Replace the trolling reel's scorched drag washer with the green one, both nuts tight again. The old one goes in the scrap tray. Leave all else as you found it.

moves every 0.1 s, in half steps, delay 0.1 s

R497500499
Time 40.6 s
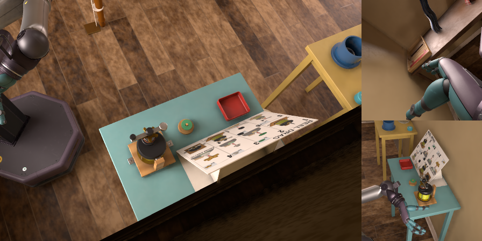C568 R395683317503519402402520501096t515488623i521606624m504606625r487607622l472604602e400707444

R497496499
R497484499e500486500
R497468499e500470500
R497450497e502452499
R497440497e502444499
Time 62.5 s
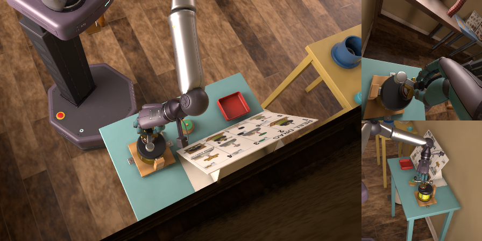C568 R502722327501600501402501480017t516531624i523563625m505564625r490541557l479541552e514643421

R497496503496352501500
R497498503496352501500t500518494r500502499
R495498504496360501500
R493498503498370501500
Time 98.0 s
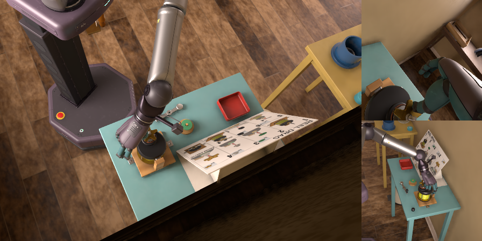C568 R493730314500600500432500427062t511509624i523586626m506586625r490541566l479539559e516659423

R553498557500518500500e501520547
R518498579500516500500t503497500e500510565
R480498581500516500500t501495500e498506572
R446498564500516500500t499495500
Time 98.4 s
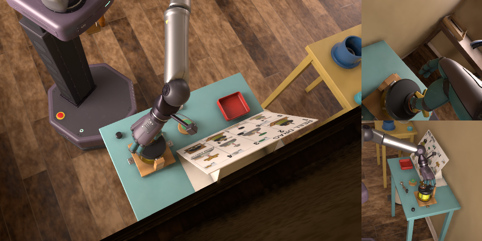C568 R501730322500600500426500433059t518511625i523586626m506586625r490541566l479539559e516661432

R423498535500516500500t497496500
R417500496502516499500
R427500462502516499500t496500499
R458498437500518500500t497502499
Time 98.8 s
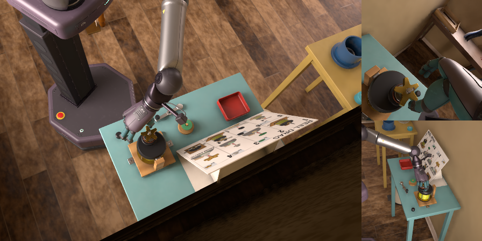C568 R490730328500600500420500440067t516504625i523586626m506586625r490541566l479539559e516660432

R493498428500518500500t498504500e501522420
R531498438500518500500t501505500
R555498461500516500500t503505500
R570496498500516500500
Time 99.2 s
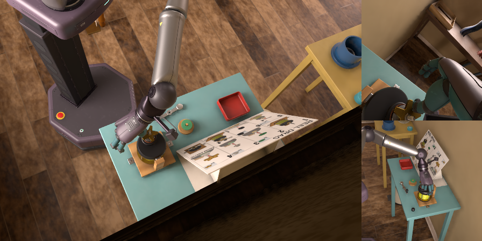C568 R489730318500600500414500448062t511509624i523586626m506586625r490541566l479539559e516663421

R566498532500516500500t504499501
R547498553t503497501
R528500554t501495501
R519500538e501506534
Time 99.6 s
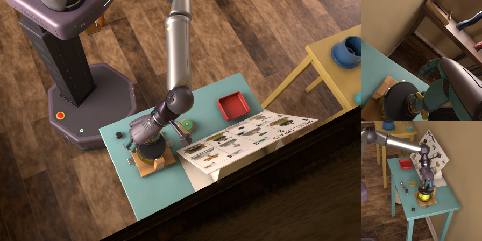C568 R499729321500600500411500455061t516510625i523586626m506586625r490541566l479539559e516663425

R518500519t499498500
R516500507
hold
R502498499
